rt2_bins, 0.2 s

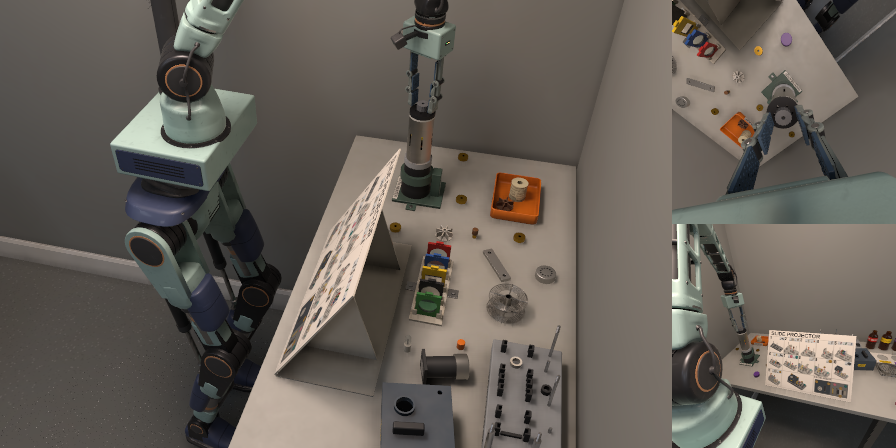R 475 239 269, 0 0 -100, -92 39 0, 41. Base. Camera 697 -1123 1109, -22 71 -66, 95 30 0

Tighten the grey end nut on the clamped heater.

0 128 127 128 128 128 211 180 128 128 128
